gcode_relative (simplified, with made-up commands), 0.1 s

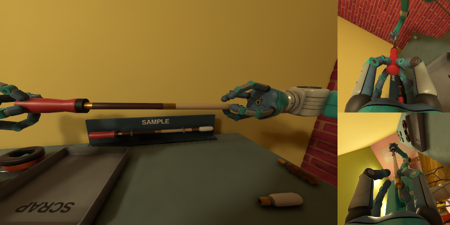R 407 -196 1050, -1 100 0, -93 0 -36, 23, tips 0 -19 122, 18 0 122, 0 18 122, -17 0 122. L 407 214 1055, 0 -100 1, -96 0 -29, 21, tips 0 14 121, 15 0 121, 0 -20 122, -18 0 122. Base. Camera 169 -14 1093, 96 -14 -24, -15 -99 0

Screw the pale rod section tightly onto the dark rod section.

T1 G91 G1 X-2.3 Y-9.0 Z-1.3 A-1.0 B-1.7 C0.0 S60.2
T1 M100 (middle) 0.0 -1.0 1.0
T2 G91 G1 X0.0 Y1.3 Z0.3 A0.0 B5.8 C0.2 S5.9
